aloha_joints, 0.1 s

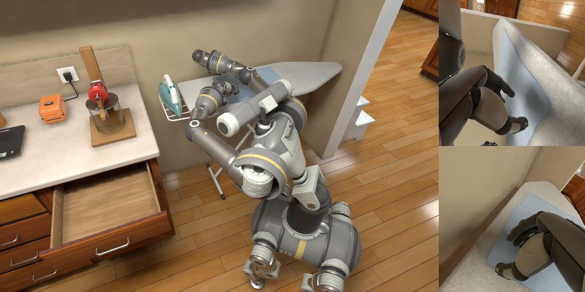R joints 134 48 -83 47 41 -112 127, 762 -579 936, 15 -27 -95, -70 -71 9, 37, tips 13 15 104, 18 64 105, 3 64 105, -10 65 102, -23 66 92. L joints 132 -18 -85 72 98 -40 -60, 573 -392 934, 39 -48 -78, 70 71 -9, 23, tips 12 -15 104, 13 -64 105, 5 -37 63, -8 -33 56, -18 -33 50. Torso joints 77. Camera 137 764 1768, 28 -65 -71, -92 -40 0
[2.303, -0.321, -1.479, 1.256, 1.711, -0.705, -1.044, 0.29, 0.012, -0.015, 0.104, 0.013, -0.064, 0.105, 0.005, -0.037, 0.063, -0.008, -0.033, 0.056, -0.018, -0.033, 0.050, 2.342, 0.832, -1.457, 0.819, 0.724, -1.958, 2.218, 0.46, 0.013, 0.015, 0.104, 0.018, 0.064, 0.105, 0.003, 0.064, 0.105, -0.010, 0.065, 0.102, -0.023, 0.066, 0.092, 0.077]

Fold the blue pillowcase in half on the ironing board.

[2.294, -0.327, -1.481, 1.246, 1.711, -0.710, -1.066, 0.29, 0.012, -0.015, 0.104, 0.013, -0.063, 0.105, 0.005, -0.036, 0.063, -0.008, -0.033, 0.056, -0.018, -0.033, 0.050, 2.335, 0.828, -1.456, 0.805, 0.723, -1.946, 2.216, 0.46, 0.013, 0.014, 0.104, 0.018, 0.065, 0.105, 0.003, 0.064, 0.105, -0.010, 0.065, 0.102, -0.023, 0.066, 0.092, 0.077]
